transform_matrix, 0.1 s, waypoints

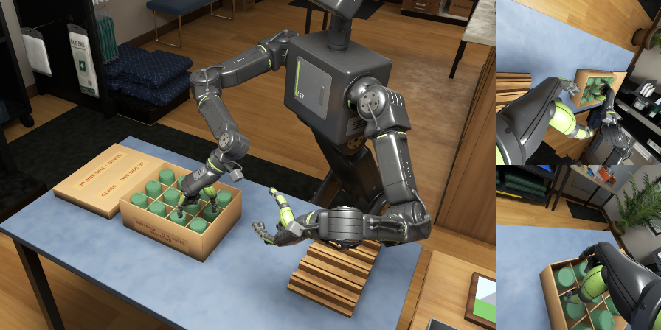R 544 88 147, 2 2 -100, 97 -24 2, 55, tips 15 -1 124, 15 94 125, 7 43 74, -10 41 63, -22 40 57. L 469 310 298, -1 -100 -1, -34 0 94, 80, tips 15 1 124, 24 -94 126, 6 -94 125, -10 -41 67, -21 -39 60. Base. Camera 906 922 981, -43 -68 -60, -86 51 3
right matrix: 0.244 0.970 0.022 0.544 0.969 -0.244 0.024 0.088 0.029 0.015 -0.999 0.147; gripper: 0.055; thumb: 0.015 -0.001 0.124; index: 0.015 0.094 0.125; middle: 0.007 0.043 0.074; ring: -0.010 0.041 0.063; little: -0.022 0.040 0.057
left matrix: 0.942 -0.336 -0.005 0.469 -0.007 -0.004 -1.000 0.310 0.336 0.942 -0.007 0.298; gripper: 0.080; thumb: 0.015 0.001 0.124; index: 0.024 -0.094 0.126; middle: 0.006 -0.094 0.125; ring: -0.010 -0.041 0.067; little: -0.021 -0.039 0.060
base: 0.000 0.000 0.000

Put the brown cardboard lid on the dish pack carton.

right matrix: 0.243 0.970 0.024 0.543 0.970 -0.243 0.026 0.091 0.031 0.017 -0.999 0.147; ring: -0.010 0.041 0.066; little: -0.021 0.039 0.060
left matrix: 0.938 -0.347 -0.010 0.467 -0.014 -0.011 -1.000 0.314 0.347 0.938 -0.015 0.298; gripper: 0.079
base: 0.011 -0.022 -0.050
